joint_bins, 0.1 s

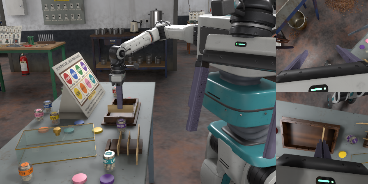R joints 90 81 -105 108 -95 76 -131, 385 -425 69, 0 0 -100, 35 94 0, 3. L joints 114 85 -81 122 -87 110 -115, 366 424 321, 26 15 -95, 50 -87 0, 128. Torso joints 403. Base. Camera 615 782 539, -24 -92 -31, -96 27 -3

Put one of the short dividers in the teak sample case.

126 127 127 127 127 125 128 0 128 128 128 128 128 128 128 255 128 128 128 128
